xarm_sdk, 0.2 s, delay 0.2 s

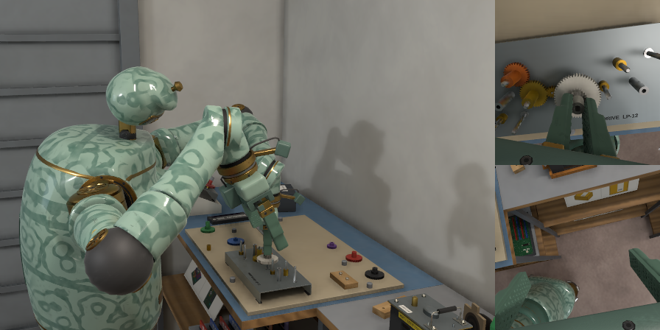R 399 -293 316, 39 14 -91, 34 -94 0, 110. L 417 148 101, 1 0 -100, 0 -100 0, 13. Base. Camera 361 -1271 680, 0 97 -24, 100 0 0
right.set_servo_cartesian([399.2, -292.9, 315.6, 179.9, -24.3, 20.0])
right.set_gripper_position(850)
left.set_servo_cartesian([417.4, 147.7, 101.3, 179.8, -0.4, 0.3])
left.set_gripper_position(98)
base.move(0.0, 0.0, 0.0)

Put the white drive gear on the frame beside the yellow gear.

right.set_servo_cartesian([398.9, -293.0, 315.7, 179.9, -24.3, 20.0])
left.set_servo_cartesian([416.7, 147.8, 90.3, 179.8, -0.2, 0.3])
left.set_gripper_position(2)
base.move(-0.1, 0.2, 0.0)
